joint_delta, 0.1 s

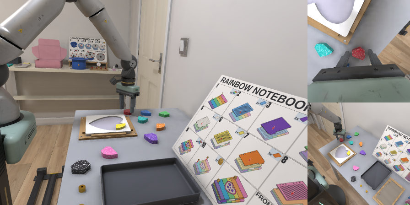R joints 68 36 -2 106 2 39 -19, 218 -473 29, 0 0 -100, 80 60 0, 59. Torso joints 473. Base. Camera -685 -317 349, 91 -29 -29, -28 -96 8

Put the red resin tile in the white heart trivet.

R501508500499501492499495 B500500500
